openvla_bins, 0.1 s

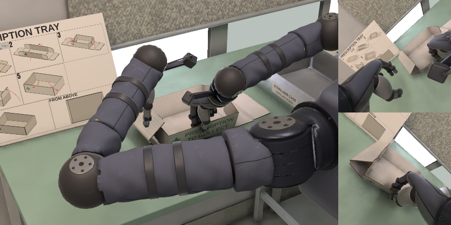R 85 46 1483, 1 84 54, -44 -48 76, 2, tips 15 39 124, 23 56 125, 6 57 125, -10 43 56, -22 42 51. L -66 6 1327, 1 84 54, 40 50 -77, 46, tips 15 -16 124, 24 -78 125, 6 -77 125, -10 -40 66, -21 -40 59. Base. Camera 882, -1 -84 -54

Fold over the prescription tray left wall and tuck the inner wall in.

128 126 127 128 128 128 7 128 128 128 128 128 128 128 128 128 128 128 128 128 128 128 128 128 128 128 128 128 124 128 128 128 128 128 128 128 128 128 128 128 128 128 128 128 128 128 128
